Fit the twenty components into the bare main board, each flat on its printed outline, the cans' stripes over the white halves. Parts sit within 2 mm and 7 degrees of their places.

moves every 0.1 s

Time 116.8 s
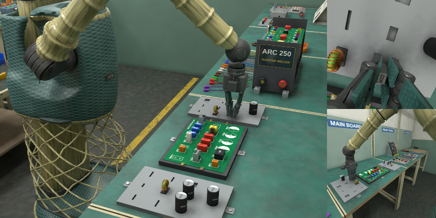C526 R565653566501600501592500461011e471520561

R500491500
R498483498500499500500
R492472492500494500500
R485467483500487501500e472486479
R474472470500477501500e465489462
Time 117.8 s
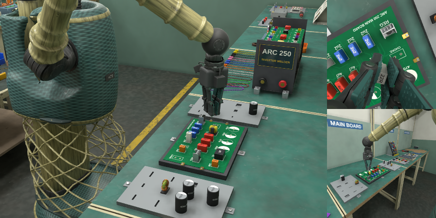C526 R539638535501600501589499546011e440516527

R459500452500458501500e450518446
R459501453499460501500e450521450
R462501456499465501500
R468502462500471501500
R479508475500481501500
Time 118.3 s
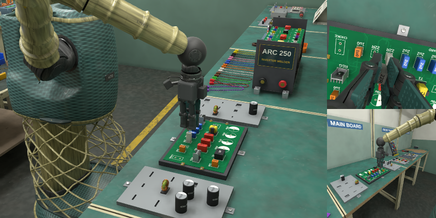C526 R519639512500600501544499590011e414526502

R489514487499490500500
R496520496e503509493
R500522500
R500518501
R500511500
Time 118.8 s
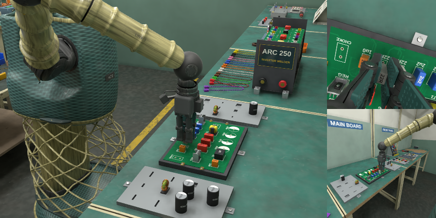C526 R517648510500600500539500592011e414531498

R500503501500500500500
hold
R500500500
R500500500
hold
R501501501
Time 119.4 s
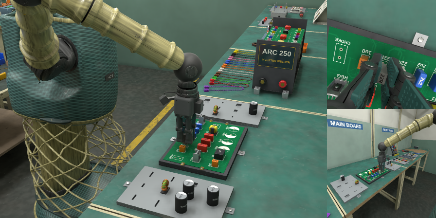C526 R517649510500600500539500592011e414531498

R501503500
R500505500
R500505500
R500505501
R500505500
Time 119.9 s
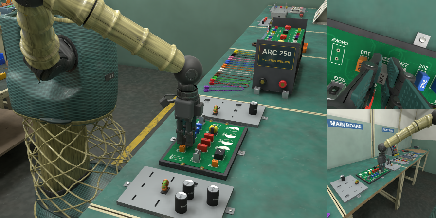C526 R518652510500600500539500592011e415532497

hold
R500501500
hold
hold
R500501500500500500510
R500501500500500500509
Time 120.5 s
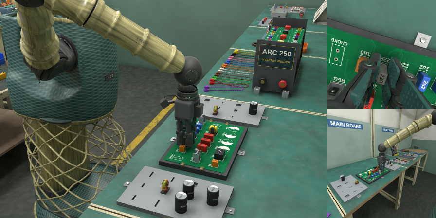C526 R518652510500600500539500592021e416532497

hold
hold
R500497501
R500491501
R500484500e493497501
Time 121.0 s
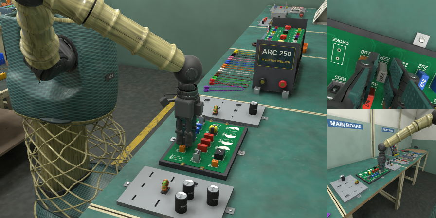C526 R518651510500600500539500592020e415531498

R500477501e490495501
R502475504500502500500e493492505
R508482513500509500500e505488512
R513493526500517501500e519485520
R521499541500528501500e534478533
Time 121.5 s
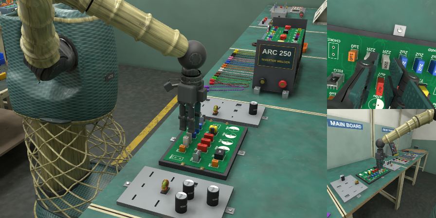C526 R521642515500600501551500586020e416526503

R527499552500537500500e543473545
R530499558499541500500e546473554
R530499559499543500500e546475559
R530500558500544499500e544478563
R530499558501544499500e541482565
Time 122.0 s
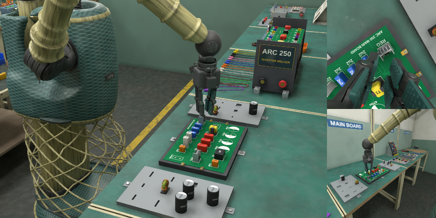C526 R537642548500600500598500519020e440512533

R530500557501543499500e538487566
R529500554500540499500e533492563
R523501544500531499500
R516502531500521499500
R508505515501511500500
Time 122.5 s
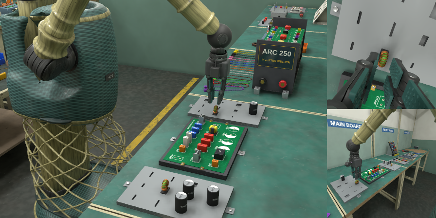C526 R549643572500600499593500463020e456508563

R503506505501504500500
R501504500
hold
R500500500
hold
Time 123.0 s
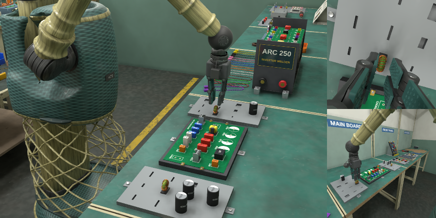C526 R550644572500600500592500461020e458509565

hold
R500500500500500500505
R500507500
R500514500
R500519500
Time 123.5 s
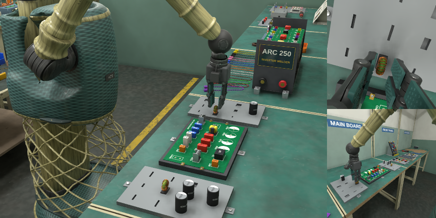C526 R550648572500600500592500461025e460510565

R499519500e510507498
R499514500e507506497
R500509500
hold
hold
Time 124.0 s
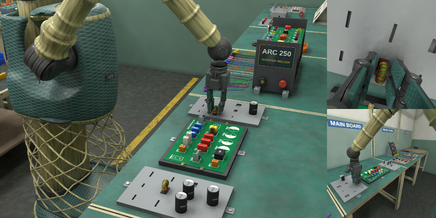C526 R550654572500600500592500461025e463513564

hold
hold
R500500501500500500475
hold
hold
hold
